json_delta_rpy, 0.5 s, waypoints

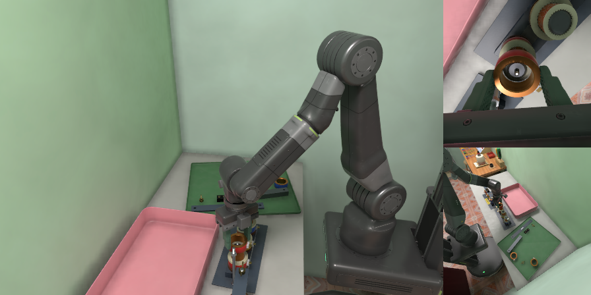R 434 158 132, -2 1 -100, -74 -68 0, 54. Base. Camera 313 818 795, 21 -86 -48, -97 -22 -3

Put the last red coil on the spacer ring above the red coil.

{"arm": {"position": {"x": -0.3, "y": -0.1, "z": -31.9}, "grip": 0.40}}
